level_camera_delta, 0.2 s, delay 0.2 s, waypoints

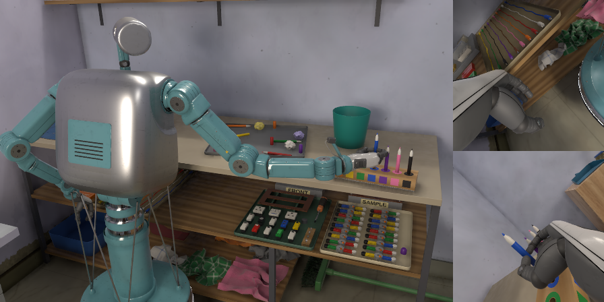R 505 580 1374, 62 -1 79, 78 -5 -62, 0, tips 18 35 106, 19 55 108, 6 45 63. L -676 978 1634, -10 97 -24, -39 -26 -89, 46, tips 15 -16 124, 21 -77 125, 4 -77 125. Base. Camera 1456, -1 38 93, 100 4 0

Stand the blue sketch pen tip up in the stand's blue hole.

R499506501500500500501t500511495i502486490m500499500 L500500500500500500499t500500500i500499500m500499500 B500499500
